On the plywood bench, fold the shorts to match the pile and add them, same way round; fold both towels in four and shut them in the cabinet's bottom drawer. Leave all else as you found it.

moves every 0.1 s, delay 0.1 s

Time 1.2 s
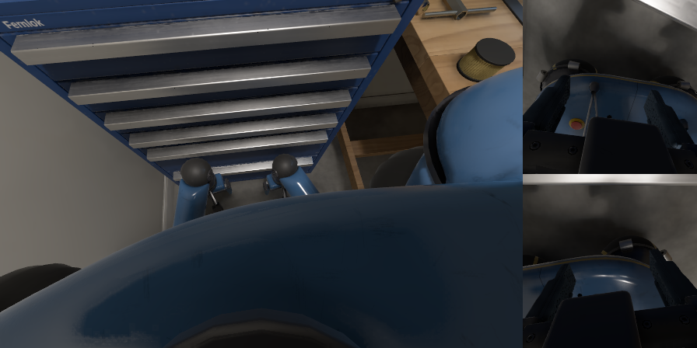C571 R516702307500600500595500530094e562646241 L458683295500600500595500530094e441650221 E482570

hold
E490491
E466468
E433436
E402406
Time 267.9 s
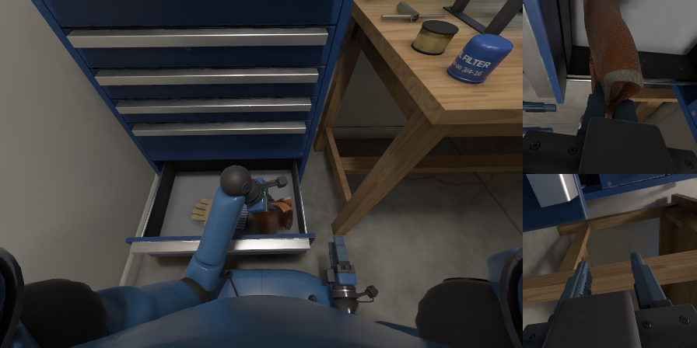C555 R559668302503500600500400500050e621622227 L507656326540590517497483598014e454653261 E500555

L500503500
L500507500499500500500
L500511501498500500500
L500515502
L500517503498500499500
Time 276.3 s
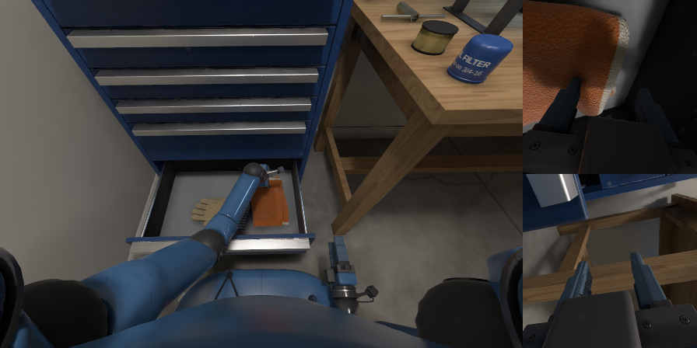C555 R559668302503500600500400500050e621622227 L507707389527584548497451587068e462642288 E500555

L502497511509501499483
L502499511508501499500
L502501510506500499489
L502501510505500500500
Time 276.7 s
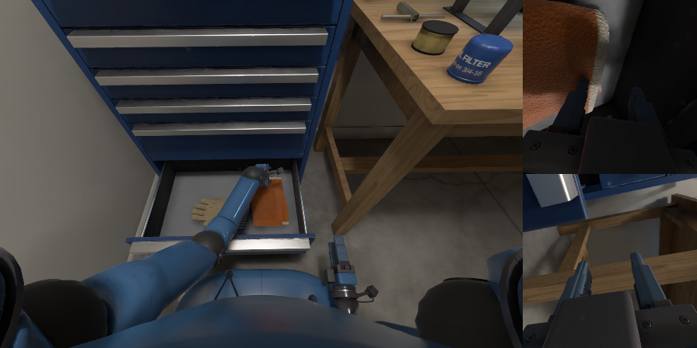C555 R559668302503500600500400500050e621622227 L508706394529576558498440580051e462642288 E500555

L503502508504500500496
L502502506503500500500
L501501504503500500500
L501500502
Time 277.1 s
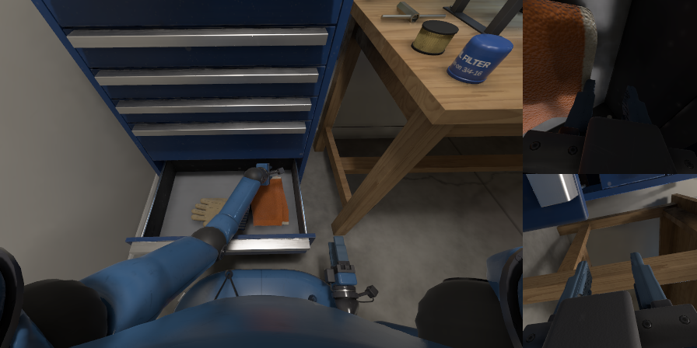C555 R559668302503500600500400500050e621622227 L509707397529573562497435576036e463641290 E500555

hold
hold
hold
hold
L500496498
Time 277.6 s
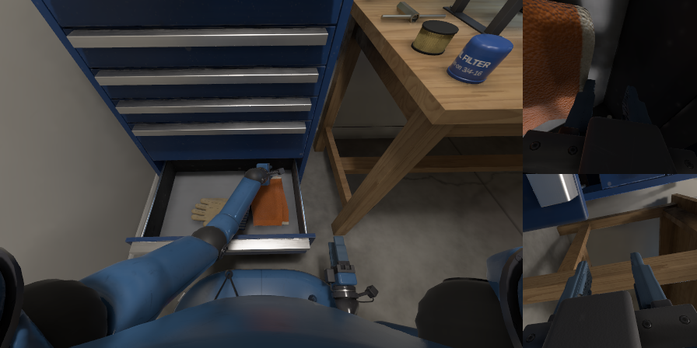C555 R559668302503500600500400500050e621622227 L509707398529571564497434575036e464640290 E500555

L500492494501500500500
L500489488500500500500
L500488483499500500500
L500487478497500500500
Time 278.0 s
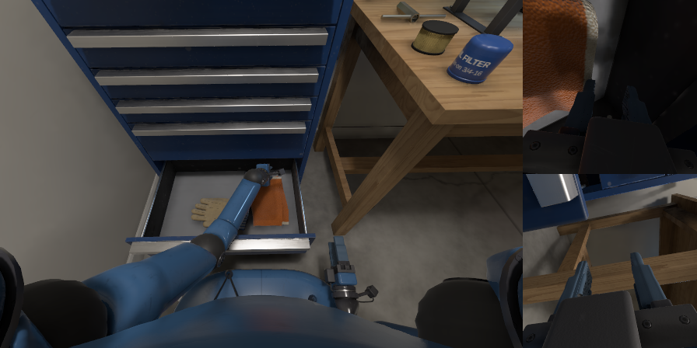C555 R559668302503500600500400500050e621622227 L509703394529572564497434575036e462643286 E500555

L500487474496500500504
L499485475495500500500
L499482477494500500506
L499478480494500500500
